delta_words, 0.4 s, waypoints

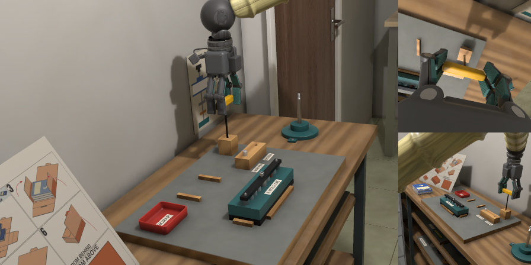R 28 408 1260, -1 100 0, 49 0 87, 79. Base. Camera 568, -3 36 93, 100 10 0

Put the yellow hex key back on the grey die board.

R down 38 tipaway 0 close 9 B500500500
